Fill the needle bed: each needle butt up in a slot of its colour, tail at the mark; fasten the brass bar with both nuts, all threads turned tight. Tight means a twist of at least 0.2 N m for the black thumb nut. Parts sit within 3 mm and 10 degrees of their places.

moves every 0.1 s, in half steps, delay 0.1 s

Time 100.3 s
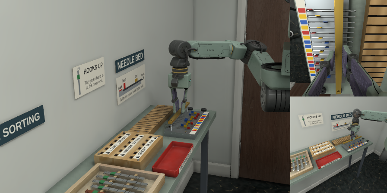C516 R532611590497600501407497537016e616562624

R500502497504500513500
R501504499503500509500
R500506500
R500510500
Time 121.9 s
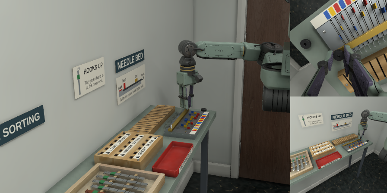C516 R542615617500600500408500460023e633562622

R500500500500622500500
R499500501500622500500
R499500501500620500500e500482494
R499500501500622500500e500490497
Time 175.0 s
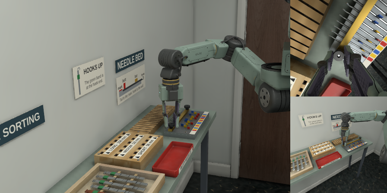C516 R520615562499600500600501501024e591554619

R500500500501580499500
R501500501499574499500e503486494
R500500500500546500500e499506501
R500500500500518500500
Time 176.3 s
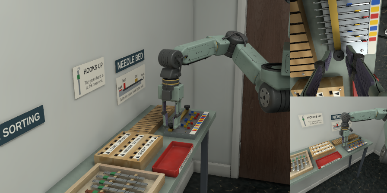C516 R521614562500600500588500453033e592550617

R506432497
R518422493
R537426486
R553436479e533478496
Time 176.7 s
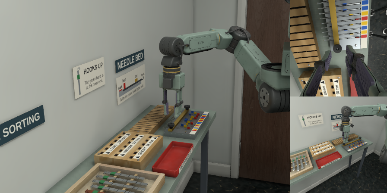C516 R523600561499600500588501453033e597543615

R561444477
R557456478
R541472485
R524484490
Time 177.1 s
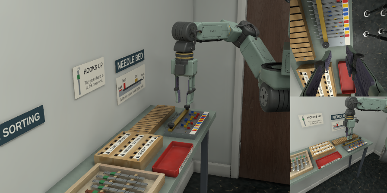C516 R535589557499600501588501453033e604540615

R510494496
hold
hold
hold
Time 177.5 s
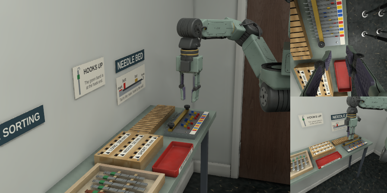C516 R537588556499600500588501453033e604540615

hold
hold
hold
hold
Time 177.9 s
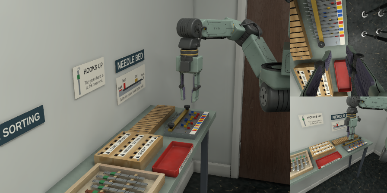C516 R537588556500600500588500453033e604540615

hold
hold
hold
hold
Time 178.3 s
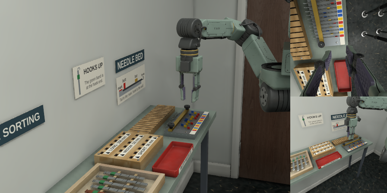C516 R537588556500600500588500453033e604540615

done
